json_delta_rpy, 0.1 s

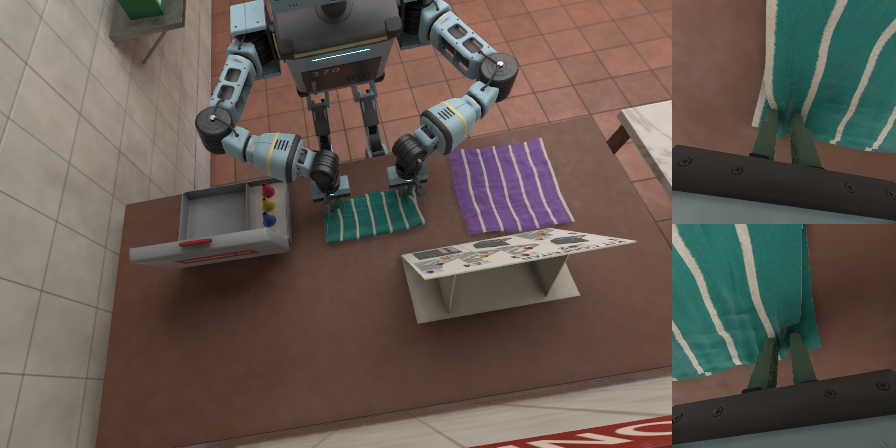R 528 -103 815, 0 0 -100, -1 -100 0, 16. L 529 123 815, 0 0 -100, -2 -100 0, 16. Base. Camera 1087 -67 1816, -44 -4 -90, 15 98 -11

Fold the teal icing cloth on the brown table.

{"right": {"position": {"x": 0.4, "y": -1.7, "z": 0.0}, "grip": 0.30}, "left": {"position": {"x": -0.1, "y": 1.9, "z": 0.1}, "grip": 0.30}}
